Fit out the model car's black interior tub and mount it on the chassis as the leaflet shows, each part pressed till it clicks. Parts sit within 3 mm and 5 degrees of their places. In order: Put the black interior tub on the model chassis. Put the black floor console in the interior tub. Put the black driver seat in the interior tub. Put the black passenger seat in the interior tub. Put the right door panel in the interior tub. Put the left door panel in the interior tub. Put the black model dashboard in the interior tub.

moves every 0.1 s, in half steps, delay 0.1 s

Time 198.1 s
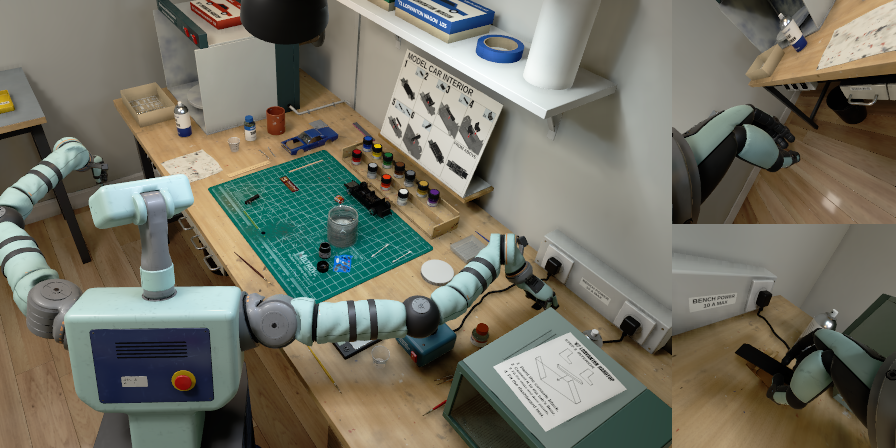C541 R638759479530594516570490429008t514524591i515552592m505537557e553728437 L327758590502600505510505401013t512473604i519448606m506448605e309720493

R478470554490466488500
R476470555490466488500m500500499
R474470555488466489500t500502499
R471470552489466491500m500501500
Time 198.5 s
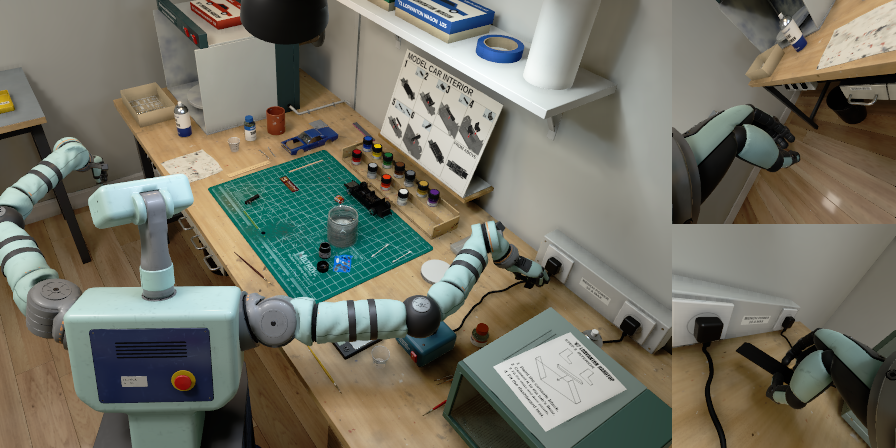C541 R634753492534593517584478451008t515524591i515553592m505537556e553726436 L327758590502600505510505401013t512473604i519448606m506448605e309720493

R468470549489464491500m500500501
R466472547489464491500
R461472545489466491500
R456472542490466493500
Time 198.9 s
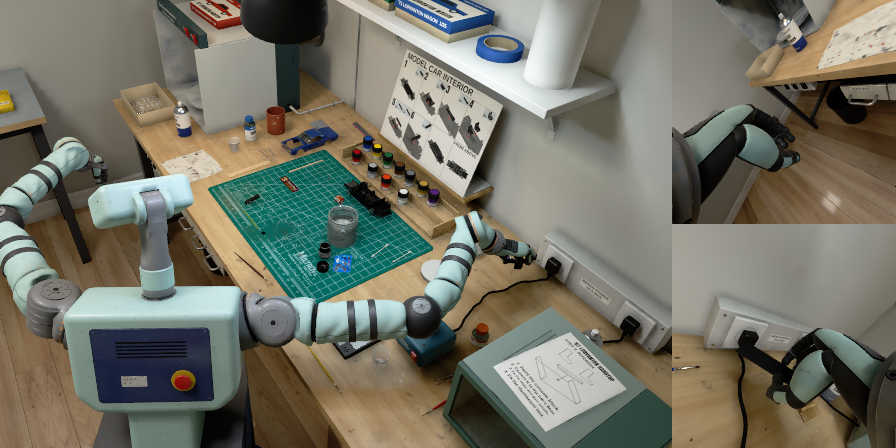C541 R627747503536592517592468477008t515524591i515553592m505537557e553726435 L327758590502600505510505401013t512473604i519448606m506448605e309720492

R448474536490464495500
R441476534491464496500
R438476530489464497500t500503498i501496498m500500499e499498488
R436476529489464497500t500504498m500500498e499496490
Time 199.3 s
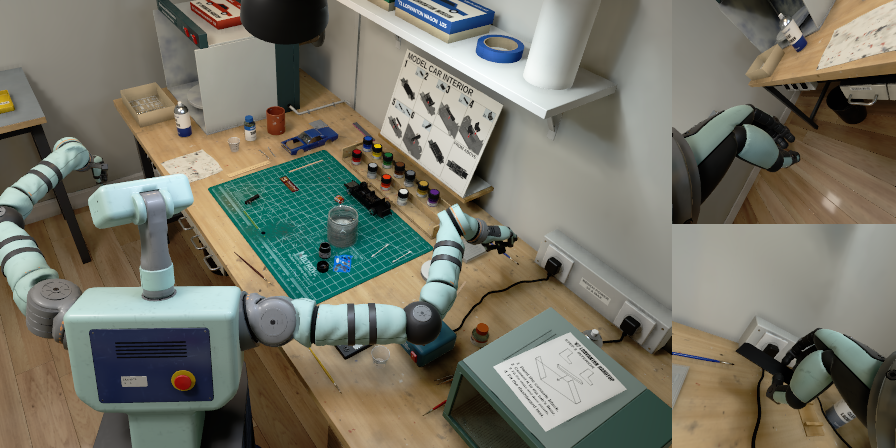C541 R616743511535591519593463505008t515524591i515553592m505537557e553727432 L327758590502600505510505401013t512473604i519448606m506448605e309720492

R434476530491464498500i501495498e499500490
R436476529491464498500t500505498i501494498m500500498
R436478529491462496500t500505497m500501498
R436478529491462496500
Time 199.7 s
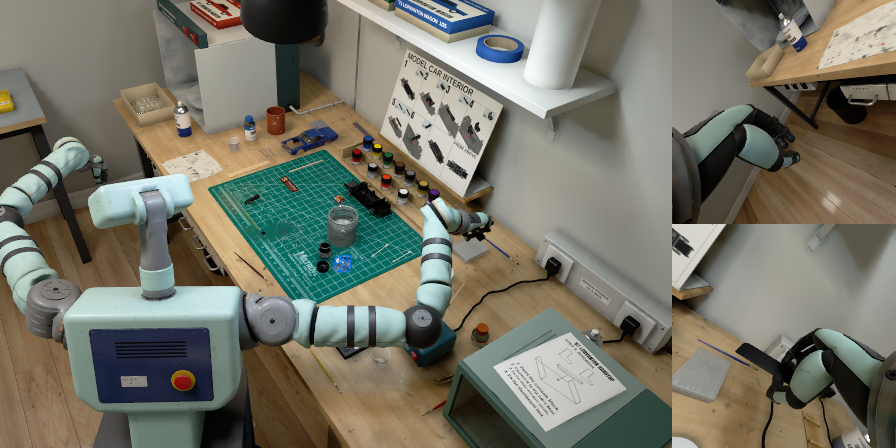C541 R601738518532592521586462533008t515524591i515553592m505537555e553727429 L327758590502600505510505401013t512473604i519448606m506448605e309720492

R436476529493464496500i501494497
R434476530493464496500
R433476528493464498500
R431478526493464498500
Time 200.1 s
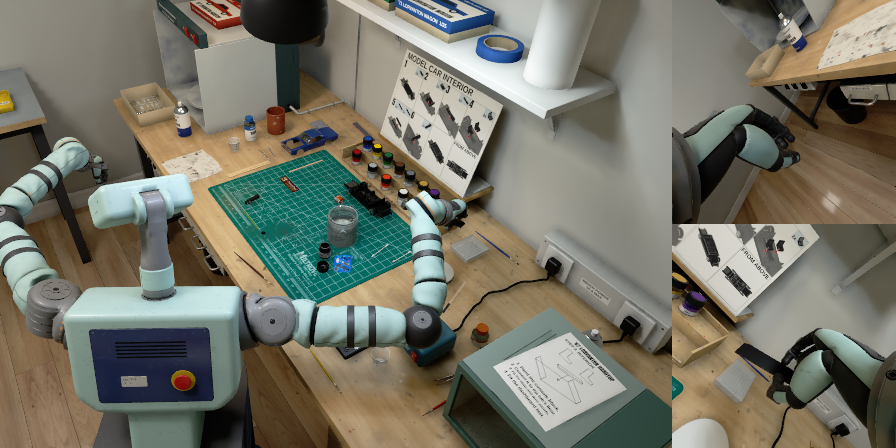C541 R587734525530592524572462558008t515524590i515553592m505538553e553727429 L327758590502600505510505401013t512473604i519448606m506448605e309720493

R425478522493462496500
R418480517493462496500
R412482513493464498500
R407482510493464498500
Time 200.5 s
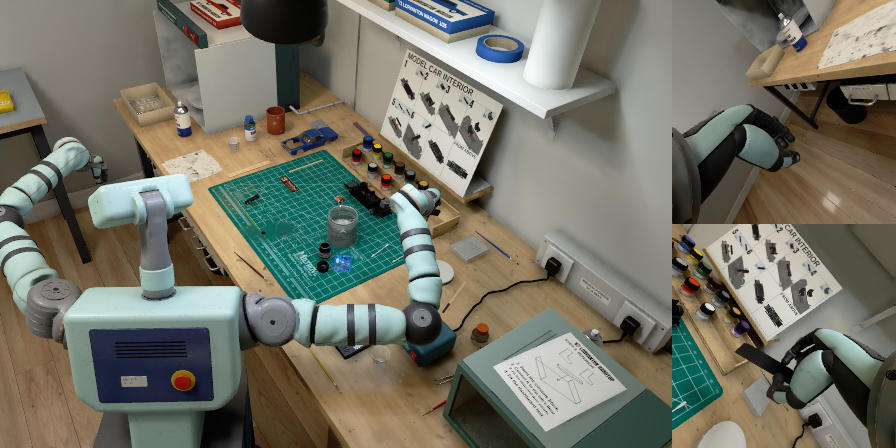C541 R570730530526593526551464578008t515524590i515553592m505538553e553726431 L327758590502600505510505401013t512473604i519448606m506448605e309720492

R402482507493462498500e499484511
R400482506494462500500e498480515
R397482503494462500500e499482517
R394484501496462499500
